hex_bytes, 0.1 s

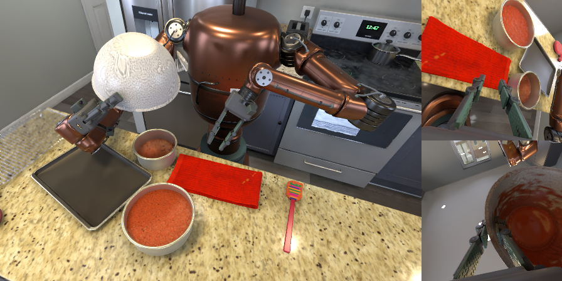R -231 354 522, 76 -62 -18, 24 1 97, 18. L 49 576 592, -47 83 -31, -88 -41 24, 37. Camera 712, 3 70 72, 100 -4 0

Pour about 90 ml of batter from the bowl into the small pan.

8008008008027F67FEFF1800800800800800800BB2
